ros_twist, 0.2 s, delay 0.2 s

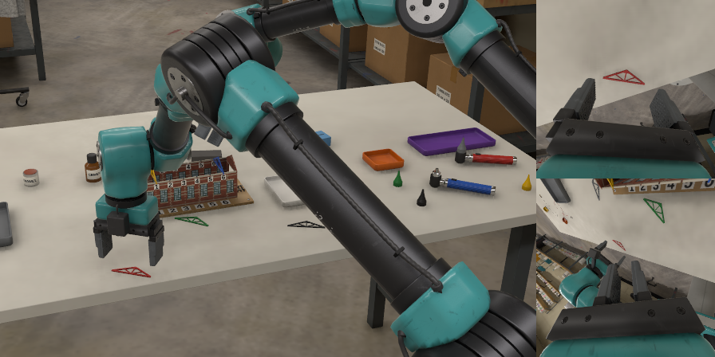R 760 -9 187, 3 61 -79, -33 -74 -58, 20. L 708 217 48, -1 0 -100, -86 -52 1, 85. Camera -307 872 784, 64 -62 -45, -69 -72 1

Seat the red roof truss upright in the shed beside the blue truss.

right_twist: {linear: {x: 0.000, y: 0.000, z: 0.000}, angular: {x: 0.00, y: 0.00, z: 0.00}}
right_gripper: {position: 0.020}
left_twist: {linear: {x: 0.002, y: 0.004, z: -0.074}, angular: {x: -0.02, y: -0.04, z: 0.00}}
left_gripper: {position: 0.085}
